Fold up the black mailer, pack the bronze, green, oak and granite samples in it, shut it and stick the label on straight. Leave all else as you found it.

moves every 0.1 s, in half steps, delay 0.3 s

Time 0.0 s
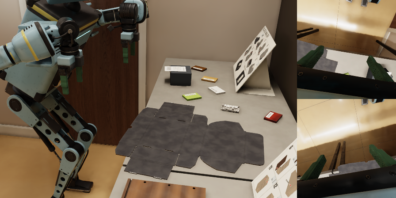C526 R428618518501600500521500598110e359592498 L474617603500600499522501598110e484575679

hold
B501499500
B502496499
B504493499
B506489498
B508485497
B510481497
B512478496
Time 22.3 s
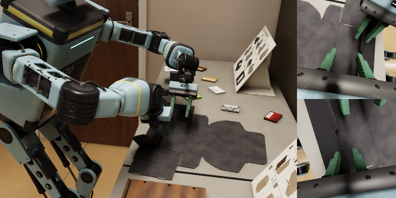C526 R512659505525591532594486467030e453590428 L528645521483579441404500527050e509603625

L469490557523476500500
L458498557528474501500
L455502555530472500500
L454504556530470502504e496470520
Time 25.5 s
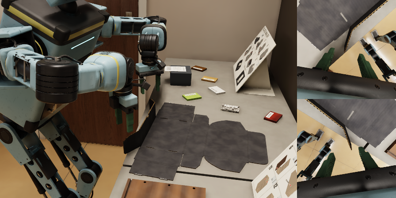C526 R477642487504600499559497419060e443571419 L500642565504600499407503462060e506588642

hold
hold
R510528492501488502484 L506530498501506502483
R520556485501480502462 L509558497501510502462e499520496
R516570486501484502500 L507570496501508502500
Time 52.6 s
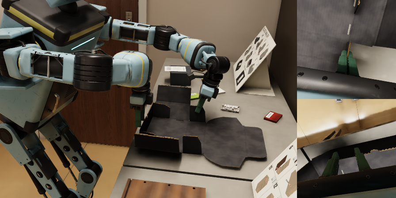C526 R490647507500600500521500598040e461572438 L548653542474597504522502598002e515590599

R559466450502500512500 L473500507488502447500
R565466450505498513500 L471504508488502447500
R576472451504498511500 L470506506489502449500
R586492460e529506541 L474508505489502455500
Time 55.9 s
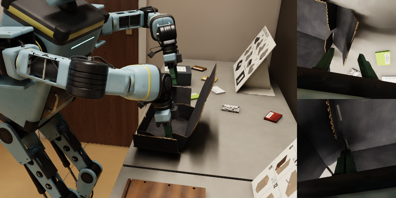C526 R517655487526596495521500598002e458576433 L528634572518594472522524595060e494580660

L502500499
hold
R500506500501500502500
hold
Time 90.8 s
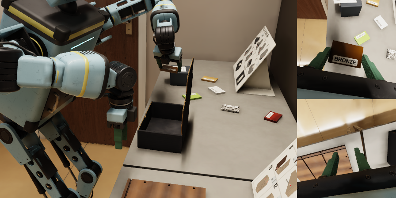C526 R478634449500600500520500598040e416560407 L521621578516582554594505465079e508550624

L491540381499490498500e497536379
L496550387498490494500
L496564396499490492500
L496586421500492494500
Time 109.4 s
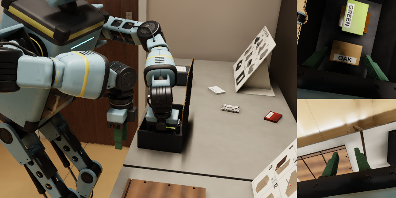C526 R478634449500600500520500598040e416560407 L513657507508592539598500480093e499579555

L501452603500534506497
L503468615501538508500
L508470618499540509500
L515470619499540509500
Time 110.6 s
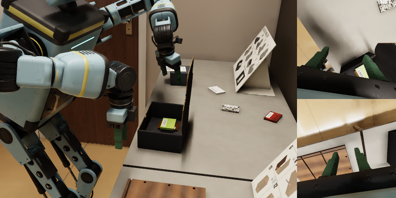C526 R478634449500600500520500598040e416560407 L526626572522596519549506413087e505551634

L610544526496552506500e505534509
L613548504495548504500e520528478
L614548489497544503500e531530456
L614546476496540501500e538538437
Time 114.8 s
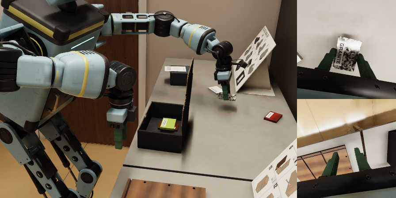C526 R478634449500600500520500598040e416559407 L585650576520598493465501406054e514580620

L387460515
L382460502503496501500
L384464487503496501500e472474541
Re501494502 L383466472500496500500e479476526
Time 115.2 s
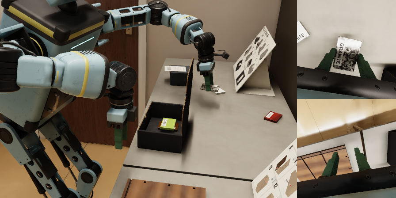C526 R478634449500600500520500598040e416560407 L565642582520598494466502406054e507571640

L387472458500496500500e492480507
L390476449501496502500e506478481
Re497506497 L397476434500496500500
L403484421500496500500
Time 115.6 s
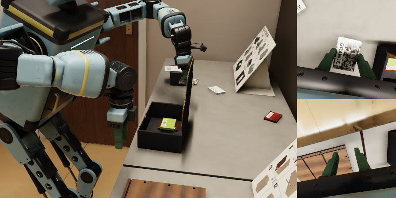C526 R478634449500600500520500598040e416559407 L540635578521598496469503405054e500565650

L415492411500496500500
L426494401500496500500e539472390
L439502396500496500500e533478375
L451506388498496501500e526488371
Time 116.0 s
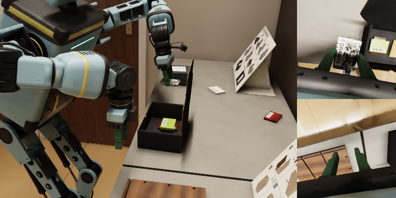C526 R478634449500600500520500598040e416560407 L518630563522598497472503404054e504561643

L465514383498496501500
L478518381497496499500
L495526381496496501500
Re500498500 L508536385496496501500e496530394
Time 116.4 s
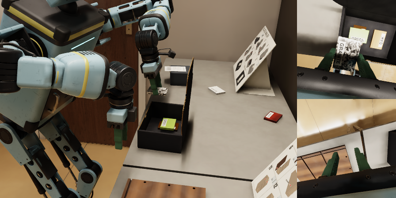C526 R478634449500600500520500598040e416560407 L506631540522598497475503403054e511556617

L515560406496496501500e494540413
L516582435
L510594467498498501500
L506590492
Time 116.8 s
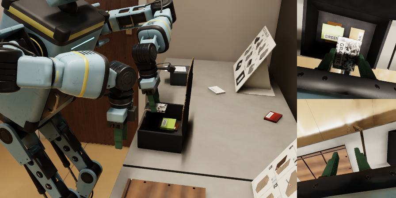C526 R478634449500600500520500598040e416560407 L505638514521598497478501402054e512561590

L503572501
L501548504499502498514
L501524502
L501508502500500500500
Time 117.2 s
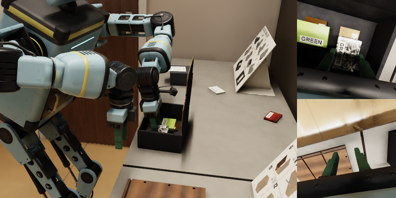C526 R478634449500600500520500598040e416560407 L507658508520598496480501402054e512574580

hold
hold
hold
L500448500
L501398502e501432521
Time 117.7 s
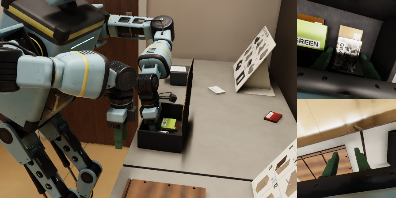C526 R478634449500600500520500598040e416560407 L507662508521598496480500402068e512578579

L502382518
L502398542
L502420573
L503440601
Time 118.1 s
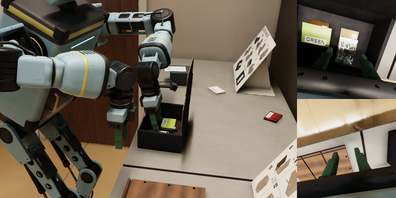C526 R478634449500600500520500598040e416559407 L507648509521598496479500402068e512571581

L502452611
L503454613501498502500e491468621
L502454611e481470623
L501456603
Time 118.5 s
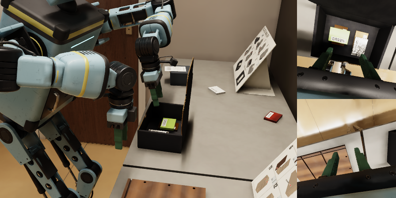C526 R478634449500600500520500598040e416559407 L507632526521598496479500402068e513559598

L501472565
L501492523
hold
hold
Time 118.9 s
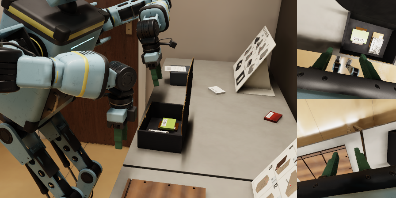C526 R478634449500600500520500598040e416560407 L507622549521598495480500402068e509554624

B499500501
B491497508
B477491519
B465485529
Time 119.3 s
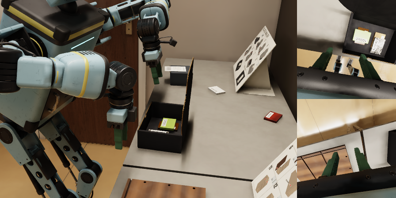C526 R478634449500600500520500598040e416560407 L507622550521598496480500402068e508554627

B460482533
B465484530
B477490520
hold
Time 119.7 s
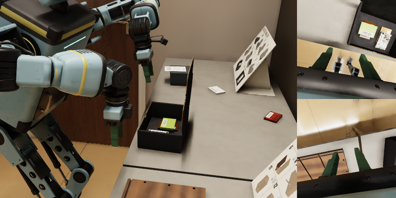C526 R472634454499600500514500599040e414560408 L496622556520598497486500401068e495554632

hold
hold
hold
hold
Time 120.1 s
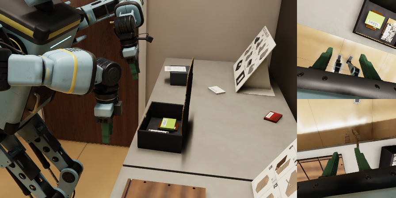C526 R467634456500600500509500600040e411560408 L485622560521598498491500400068e477554637

hold
hold
R539480510503532503500 L540488495500532500490
R574458521505562505497 L576472492500562500480
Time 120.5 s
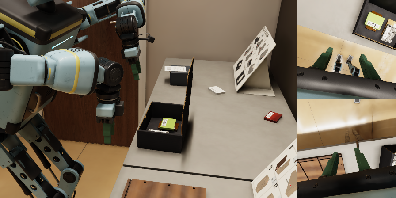C526 R468634456500600500509500600040e411560408 L486622560521598498491500400068e479554636

R590450527508572507500e563470544 L591468494498572502500
R590452525508574507500e557470545 L589470495498574502485
R589448524507574505500 L588468491500576500500
R587448524507572505500 L588466489500576498500
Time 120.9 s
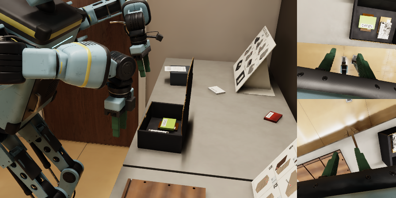C526 R478628459497600503538498593040e417557411 L497618559519598493463500407048e478555639

R589452524508574507500 L586468491500576500500
R590452525507574505500 L587468493500574500500
R590450525507574505500e551484563 L587468495500574500500
R587452524507570505500e550484569 L583468494500572500497
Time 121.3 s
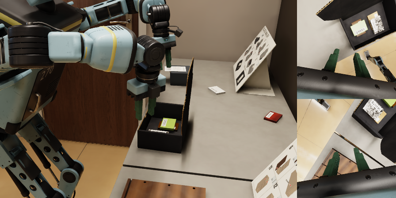C526 R497617465496599511582496558037e430552422 L516610557511598483419500442037e479558638

R580456519507562503500 L574472494500566500500
R569462518505556503497 L567476496500556498500
R556468514505548503497 L554480496500548498500
R533482509502526502500 L531488499500528498500
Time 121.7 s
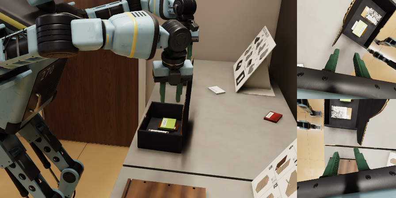C526 R516606470500598518600499507037e442549436 L534603556500598480400498492034e484561627

hold
R500500500500500498500
L500498500
L502500500500500500500
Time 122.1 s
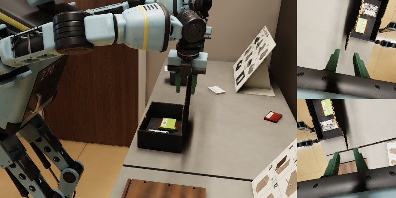C526 R526601473503598521598502480034e449550447 L543600555495598480402499520034e486561613

L502500500
hold
hold
hold
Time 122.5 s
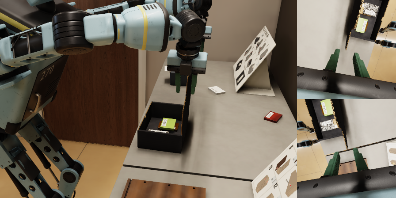C526 R526601473503598521598501480034e449550447 L543600555495598480402499520034e486561613

hold
R502500498
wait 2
R500502502 L500504500
R499522506 L497524495
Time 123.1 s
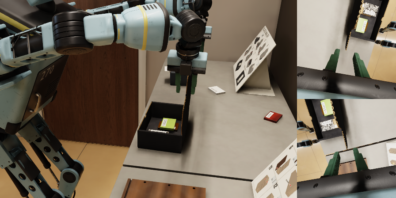C526 R526601473504598521598501480034e449550447 L543600555495598480402499520034e486561613

R500546508500500500497 L496546491500500500497
R500558510 L495556489
R500556510 L495556489
R499554513 L495556489
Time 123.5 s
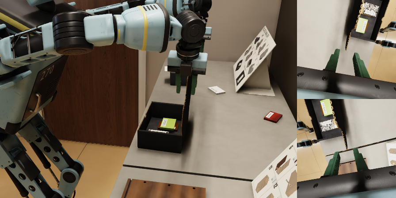C526 R526603473504598521598501480034e449551447 L543602555495598480402499521034e487562613

R499552513 L495552489
R499532506500502500500 L496532493500502500500
hold
R500498500 L500500500500500500500
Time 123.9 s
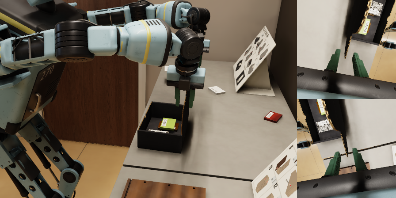C526 R526615476503598520598501480031e450556445 L542614552495598480402499520031e488568614

R500498500500500500469 L500500500500500500469
hold
hold
hold
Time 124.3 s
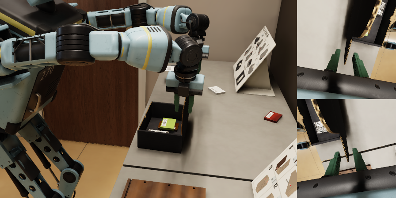C526 R526619476504598520598501479031e450557445 L542618551495598480402499521031e488570614

hold
hold
R495500503500518500500 L494500501500480500500e497488515
R487500505500540500500e482472485 L486500501500458500500
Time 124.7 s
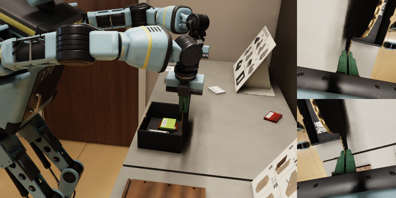C526 R526619476503598520598501479002e450557445 L542618551495598480402499521002e488570614

R480500511500562500500 L479500498502438498500
R476500513500578500500 L475500497502424498500
R478502519500584498500 L472500492500418498500e489466527
R478502521500584498500 L471500488499416496500
